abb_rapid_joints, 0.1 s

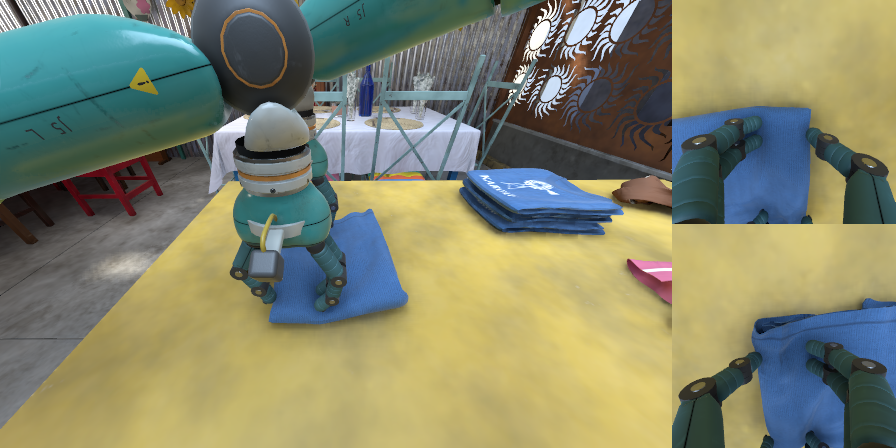R joints 93 10 -90 48 -84 73 -37, 522 59 831, 0 1 -100, 6 -100 -1, 47, tips 0 -33 145, 12 32 146, -12 32 147. L joints 57 29 -55 106 -121 103 166, 374 50 830, -1 0 -100, 0 100 0, 47, tips 0 33 145, 12 -32 146, -12 -32 147. Torso joints 484. Base. Head 0 35. Camera 196 0 1057, 82 0 -57, 0 -100 0
T_ROB_R: MoveAbsJ [92.7,9.9,-89.7,48.1,-83.9,72.7,-37.3], vmax, fine, tool0;
T_ROB_R: g_MoveTo 47.4;
T_ROB_R: Set_thumb [0.0,-32.7,145.0];
T_ROB_R: Set_index [11.5,31.6,146.2];
T_ROB_R: Set_middle [-11.5,32.0,146.6];
T_ROB_L: MoveAbsJ [57.3,29.2,-54.8,106.3,-120.7,103.4,166.0], vmax, fine, tool0;
T_ROB_L: g_MoveTo 47.4;
T_ROB_L: Set_thumb [0.0,32.9,145.4];
T_ROB_L: Set_index [11.5,-31.7,146.4];
T_ROB_L: Set_middle [-11.5,-31.5,146.6];
Set_torso [484.1];
Set_base [0.0,0.0,0.0];
Set_head [0.0,34.9];

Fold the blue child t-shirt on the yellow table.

T_ROB_R: MoveAbsJ [92.0,9.3,-90.0,47.2,-84.3,72.1,-37.6], vmax, fine, tool0;
T_ROB_R: g_MoveTo 47.6;
T_ROB_R: Set_thumb [0.0,-32.9,145.1];
T_ROB_R: Set_index [11.5,31.8,146.2];
T_ROB_R: Set_middle [-11.5,32.3,146.6];
T_ROB_L: MoveAbsJ [56.7,29.1,-55.5,105.7,-121.6,102.3,165.5], vmax, fine, tool0;
T_ROB_L: Set_thumb [0.0,33.1,145.4];
T_ROB_L: Set_index [11.5,-31.6,146.4];
T_ROB_L: Set_middle [-11.5,-31.8,146.6];
Set_base [-0.2,0.0,0.0];
